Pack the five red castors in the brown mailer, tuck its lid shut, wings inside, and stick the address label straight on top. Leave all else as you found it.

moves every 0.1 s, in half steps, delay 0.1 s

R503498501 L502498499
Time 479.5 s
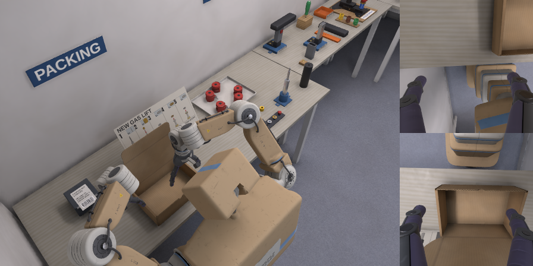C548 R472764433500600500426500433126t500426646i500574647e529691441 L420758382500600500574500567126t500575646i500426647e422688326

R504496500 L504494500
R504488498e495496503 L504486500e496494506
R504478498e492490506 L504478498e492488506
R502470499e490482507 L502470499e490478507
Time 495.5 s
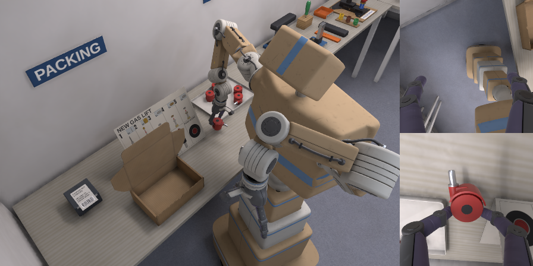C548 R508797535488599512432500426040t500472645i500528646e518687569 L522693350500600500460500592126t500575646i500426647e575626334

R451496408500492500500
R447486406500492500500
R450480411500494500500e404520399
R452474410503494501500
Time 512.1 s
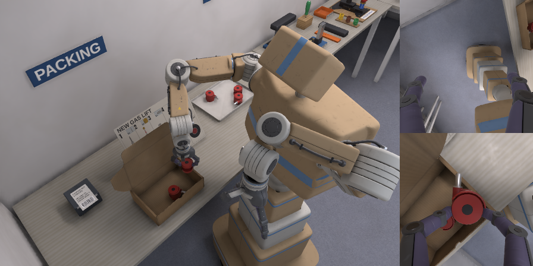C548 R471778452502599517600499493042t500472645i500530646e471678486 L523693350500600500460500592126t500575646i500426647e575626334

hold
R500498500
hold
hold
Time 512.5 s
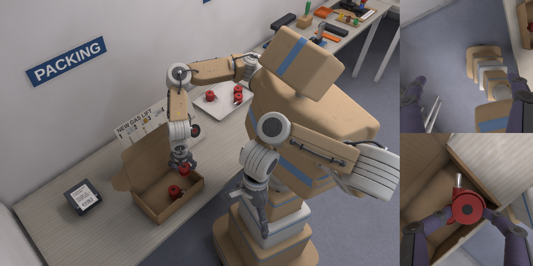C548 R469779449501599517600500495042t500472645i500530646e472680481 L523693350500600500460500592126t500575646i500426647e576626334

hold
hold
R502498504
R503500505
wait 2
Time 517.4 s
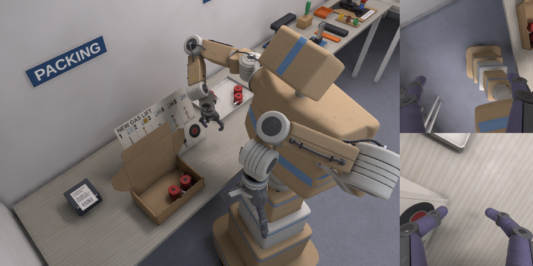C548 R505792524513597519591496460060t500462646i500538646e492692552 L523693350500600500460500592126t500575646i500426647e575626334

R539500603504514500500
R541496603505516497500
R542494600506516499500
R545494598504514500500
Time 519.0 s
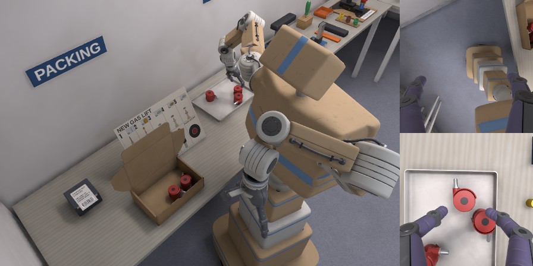C548 R544790607526594522567499425060t500462646i500538646e551680572 L523693350500600500460500592126t500575646i500426647e575626334

R503498501
hold
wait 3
R503496496
hold
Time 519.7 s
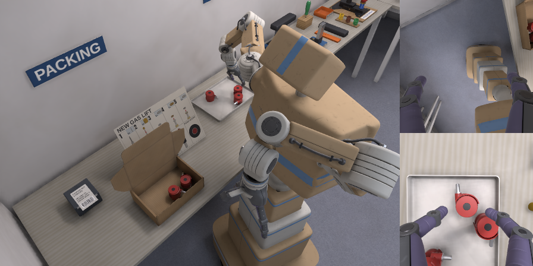C548 R544790609526594522566500425060t500462646i500538646e551680572 L523693350500600500460500592126t500575646i500426647e575626334

hold
R501498497
hold
R502500499t500497500i500502500
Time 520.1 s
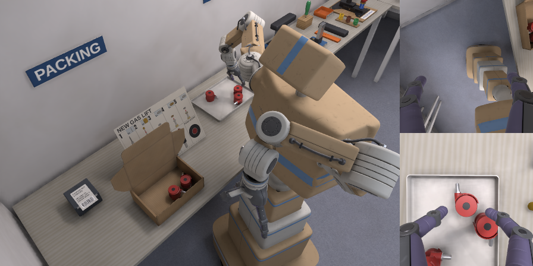C548 R544790609526594522566500425060t500462646i500538646e551680572 L523693350500600500460500592126t500575646i500426647e575626334

R502514499
R502530499
R500544500
R501550502e488548499
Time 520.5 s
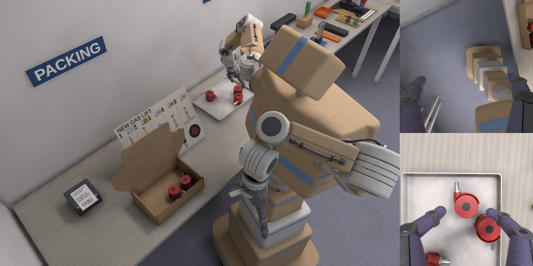C548 R544795609526594522566500425064t500459646i500540646e550683573 L523693350500600500460500592126t500575646i500426647e575626334

R501540502e505552497
R502526499e520548494
R504514495e513530495
Re502510499
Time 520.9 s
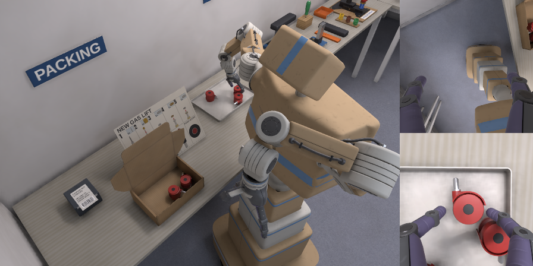C548 R544804609526594522566500425064t500459646i500540646e550693572 L523693350500600500460500592126t500575646i500426647e575626334

hold
hold
hold
hold
Rt500505500i500495500
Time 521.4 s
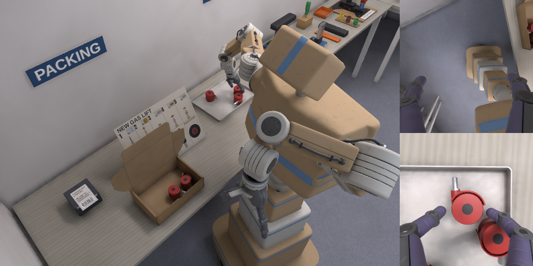C548 R544804609526594522566500425064t500459646i500540646e551694572 L522693350500600500460500592126t500575646i500426647e575626334

hold
Rt500505500i500495500
Rt500505500i500495500
Rt500505500i500495500
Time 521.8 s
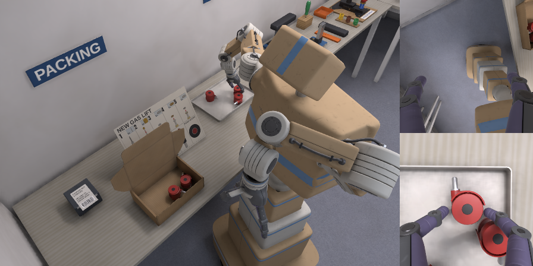C548 R544804609526594522566500425055t500464646i500535646e551694572 L523693350500600500460500592126t500575646i500426647e575626334

Rt500505500i500495500
Rt500504500i500495500
Rt500504500i500500501
Rt500504499i500493499
Rt500512497i500480495
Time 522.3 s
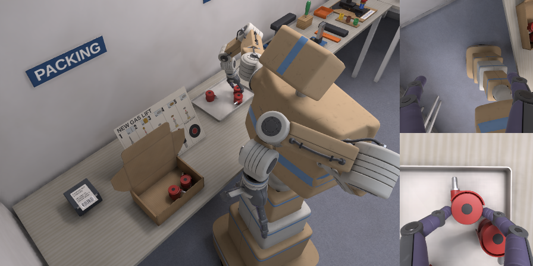C548 R544804609526594522566500425046t500469646i500532647e551694572 L523693350500600500460500592126t500575646i500426647e575626334

Rt500520494i500468489
Rt500521493i500468488
Rt500523493i500467488
hold
hold
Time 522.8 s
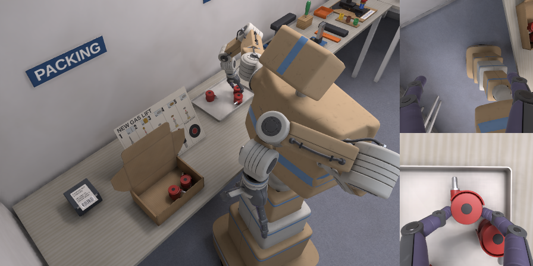C548 R544804609526594522566500425042t500471646i500529646e551694572 L523693350500600500460500592126t500575646i500426647e575626334

R502470499e520494499
R502440499e533472499
R504414498e530446501
R497402490500498500500
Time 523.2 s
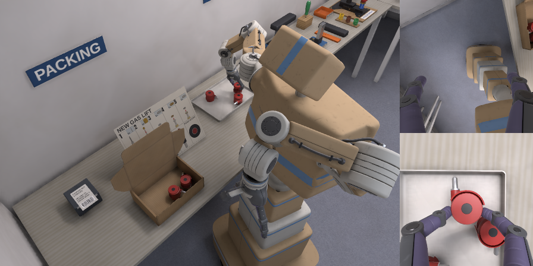C548 R544796609525594522566500425042t500471646i500529646e555691572 L523693350500600500460500592126t500575646i500426647e575626334

R482420464497492499500
R468448438496486500500
R461482419496482502500
R455508408495478503500
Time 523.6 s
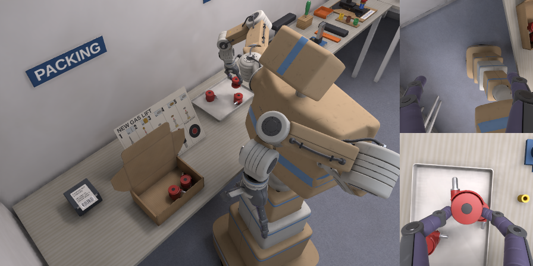C548 R539781599523594523572499430042t500471646i500529646e559679571 L523693350500600500460500592126t500575646i500426647e575626334

R457520407494478501500
R458524405494478501500
R460524404496480502500
R462522403496480502500e439530509
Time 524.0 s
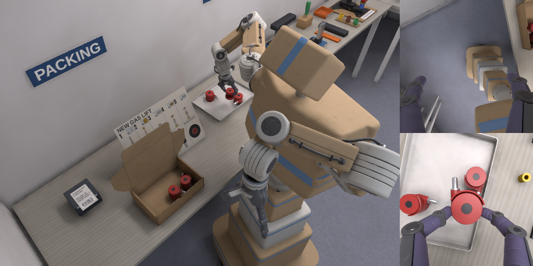C548 R529786579518595524582498443042t500471646i500529646e553680572 L522693350500600500460500592126t500575646i500426647e575626334

R464520404494480501500
R462520403495480503500e402518498
R463518405496480502500e372510482
R466516403496478502500e361514470
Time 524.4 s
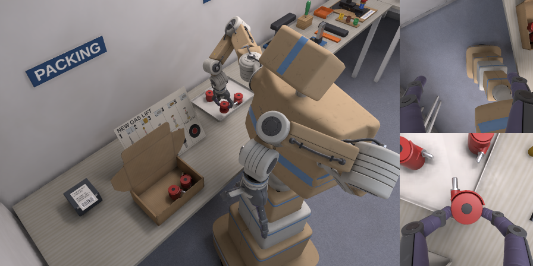C548 R520792558513596524590498457042t500471646i500529646e536686573 L523693350500600500460500592126t500575646i500426647e575626334

R470516401496478502500e366528454
R471514398496478500500e380544440
R470510396496478502500e383548425
R471506398498478501500e392550411
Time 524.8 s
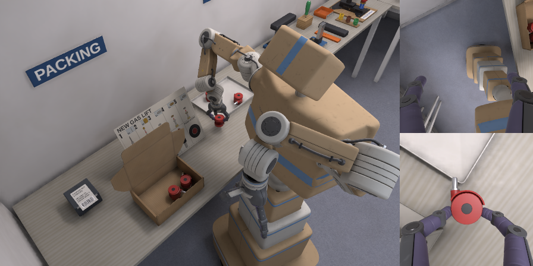C548 R512796536509597523596498473042t500471646i500529646e506692563 L522693350500600500460500592126t500575646i500426647e575626334

R469500399498476501500e399538394
R469498399498474501500e410528380
R470492401499472503500e420514374
R471484398499470503500e428492359
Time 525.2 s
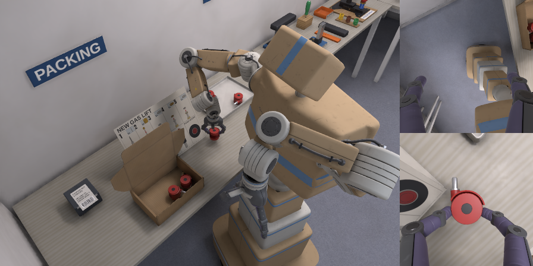C548 R505796514503597523600499492042t500471646i500529646e484700540 L522693350500600500460500592126t500575646i500426647e575626334

R470476401499470503500e443468361
R467470405501468502500e461458370
R465460405501464502500e476446378
R464454413502464504500e487438395
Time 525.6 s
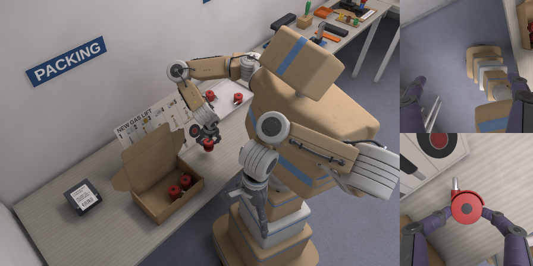C548 R497791492496597523599501516042t500471646i500529646e471696511 L522693350500600500460500592126t500575646i500426647e575626334

R459450420504464503500e498430411
R452448423504462503500e506436432
R442450431504460503500e509446455
R433458435504462503500e509456469
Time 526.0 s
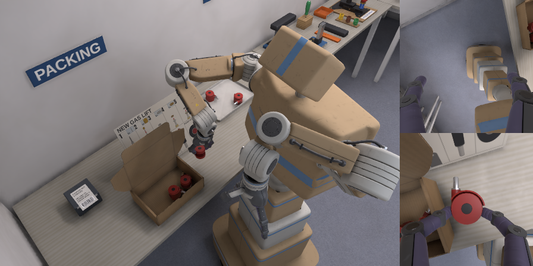C548 R486781475487596523590502544042t500471646i500529646e470681490 L523693350500600500460500592126t500575646i500426647e575626334

R424472440505464504500
R417486443506466504500
R416500449506470504500
R417510452505474504500
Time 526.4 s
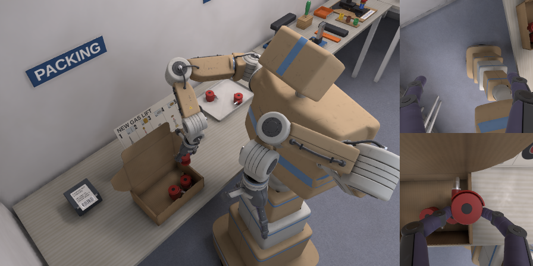C548 R469776461479595523575500566042t500471646i500529646e472675484 L523693350500600500460500592126t500575646i500426647e575626334

R435512466504480503500
R457508477501486502500
R479504490
R496500500499498503500
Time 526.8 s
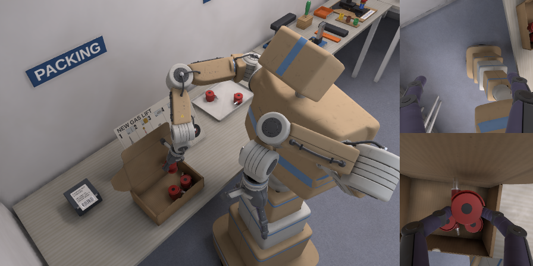C548 R456779454475594523566499575042t500471646i500529646e473677478 L523693350500600500460500592126t500575646i500426647e575626334

hold
hold
hold
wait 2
R503498505
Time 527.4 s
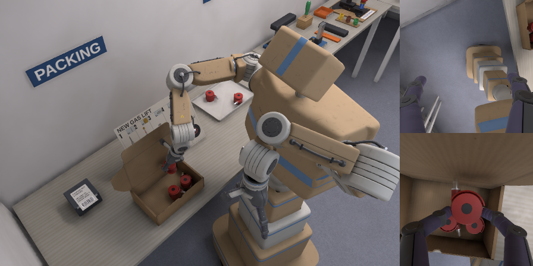C548 R456779454474594522566500575042t500471646i500529646e473678478 L523693350500600500460500592126t500575646i500426647e575626334

hold
hold
hold
R502518499
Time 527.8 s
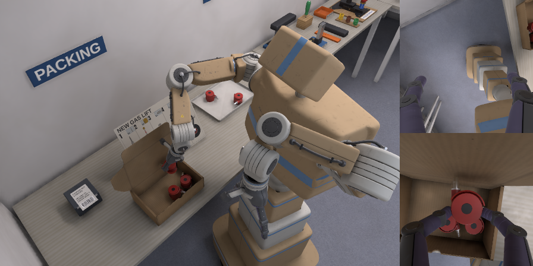C548 R456779454474594522566500575042t500471646i500529646e473678478 L523693350500600500460500592126t500575646i500426647e575626334

R502542499
R503564501
R503576501e504576494
R503572501e506574495
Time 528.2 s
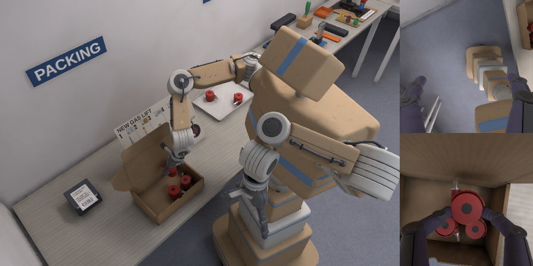C548 R456788454475594523566500575042t500471646i500529646e474684476 L523693350500600500460500592126t500575646i500426647e575626334

R503556501e508560498
R503542501e508548498
R501530502e507534496
R501512502e504516498
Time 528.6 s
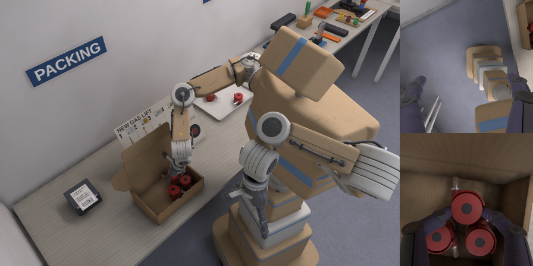C548 R456802454475594523566499575042t500471646i500529646e475698476 L523693350500600500460500592126t500575646i500426647e575626334

R501500502
hold
hold
Rt500517495i500475492
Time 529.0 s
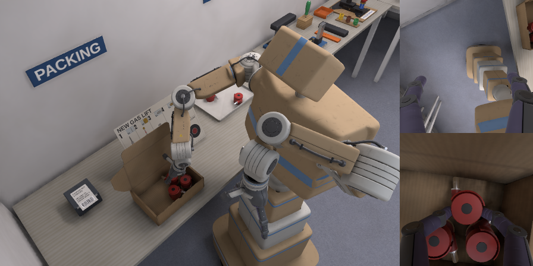C548 R456804454474594522566500575042t500471646i500529646e475700476 L523693350500600500460500592126t500575646i500426647e575626334

Rt500506499i500491498
R503498501t500499500i500501500
Rt500497500i500503500
Rt500495500i500504500
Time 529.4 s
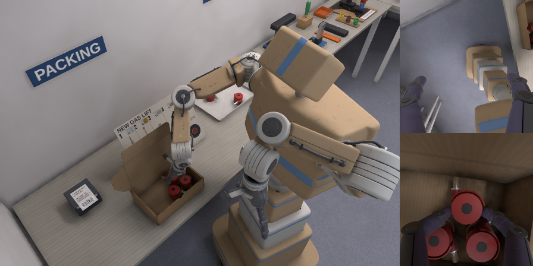C548 R456804454474594522566500575046t500469646i500531647e475700476 L523693350500600500460500592126t500575646i500426647e575626334

Rt500492500i500507500
hold
Rt500497500i500504500
hold
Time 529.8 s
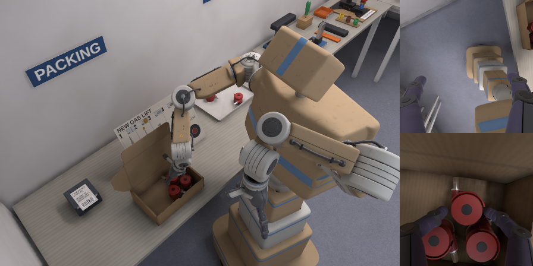C548 R456804454474594522566500575059t500461646i500537647e475700476 L523693350500600500460500592126t500575646i500426647e575626334

hold
R501492502
R501470502
R505444504
R518426509500504500500
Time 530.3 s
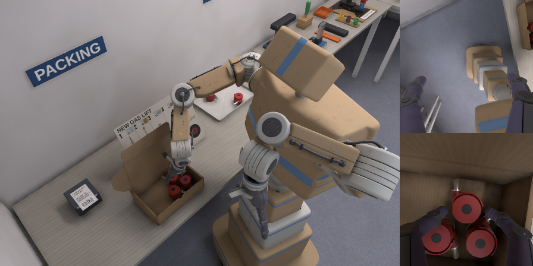C548 R456800454474594522566500575060t500462646i500538647e475698477 L523693350500600500460500592126t500575646i500426647e575626334

R534418519499510498500e488438520
R558440535496516497500e489446523
R578472552496524497500e492466524
R583492561497528495500e494484523
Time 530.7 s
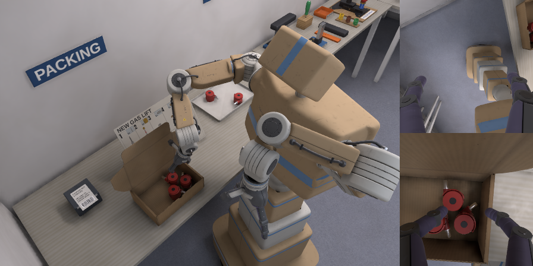C548 R465786460477595522572502569060t500462646i500538647e472686482 L523693350500600500460500592126t500575646i500426647e575626334

R581502566496530493500e494500532
R577506575496532493500e492510547
R569510584497534495500e492516556
R561512588499534494500
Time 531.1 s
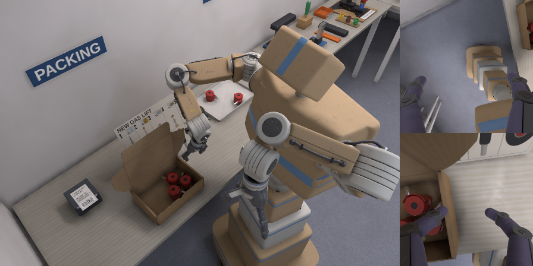C548 R482787475485596523586501551060t500462646i500538647e470685490 L523693350500600500460500592126t500575646i500426647e575626334

R555514591499536494500
R549514592499536494500
R545514596500536496500
R541514598500536496500
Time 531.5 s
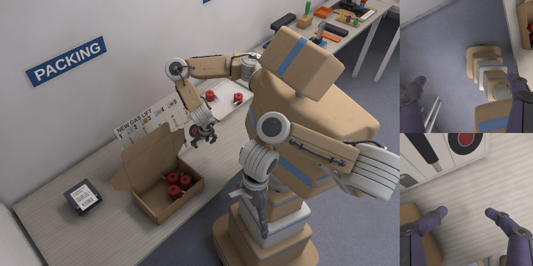C548 R494790495496597525596498526060t500462646i500538647e470690506 L523693350500600500460500592126t500575646i500426647e575626334

R538512597502536495500e535514617
R537508595502534495500e552516624
R537506595503534496500e567512623
R541506594504534495500e580510617
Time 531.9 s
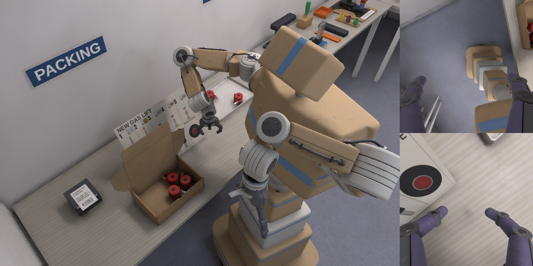C548 R502793516506597525600494500060t500462646i500538647e478693533 L523693350500600500460500592126t500575646i500426647e575626334

R544502594505536497500e592504606
R546500595507536496500e596494595
R546496595507534496500
R549494592507534496500
